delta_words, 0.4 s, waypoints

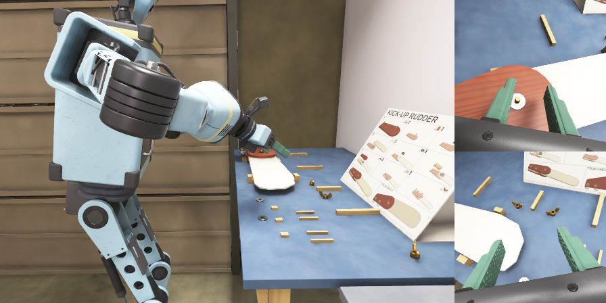R 135 183 785, 69 57 45, 55 -1 -84, 70. L 148 247 1257, 71 63 -31, -40 0 -92, 38. Base. Camera 348, 0 23 97, 100 2 0

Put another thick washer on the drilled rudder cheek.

R right 0 L left 56 up 8 near 122 tipaway 1 cw 14 B500500500
